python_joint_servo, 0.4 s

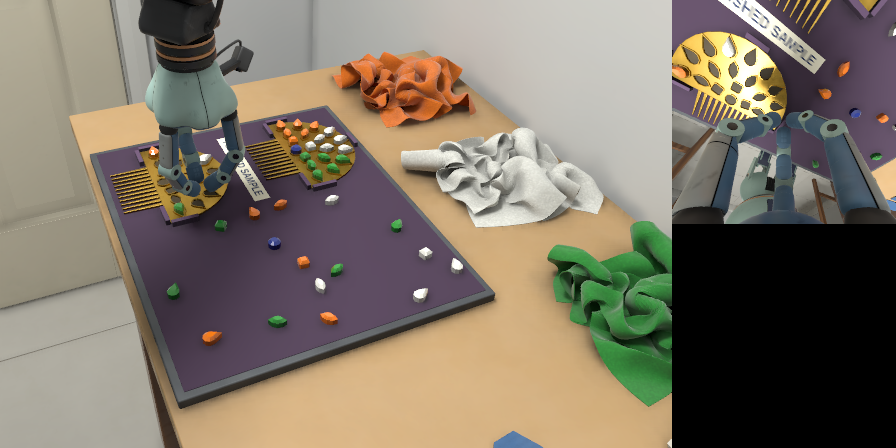R joints -30 34 97 -7 41 121, 436 261 860, 0 0 -100, 6 -100 0, 8, tips 0 -13 146, 10 6 146, -11 6 146. Torso joints 251. Base. Camera 278 -388 1335, 36 69 -63, 90 -43 3
arm.servo_j([-0.516, 0.600, 1.686, -0.116, 0.723, 2.107])
arm.gripper.move(0.008)
arm.move_thumb(0.000, -0.013, 0.146)
arm.move_index(0.010, 0.006, 0.146)
arm.move_middle(-0.011, 0.006, 0.146)
torso.move(0.251)
base.move(0.000, 0.000, 0.000)

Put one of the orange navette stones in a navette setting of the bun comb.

arm.servo_j([-0.411, 0.714, 1.435, -0.082, 0.854, 1.919])
arm.gripper.move(0.019)
arm.move_thumb(0.000, -0.017, 0.146)
arm.move_index(0.015, 0.009, 0.146)
arm.move_middle(-0.015, 0.009, 0.146)
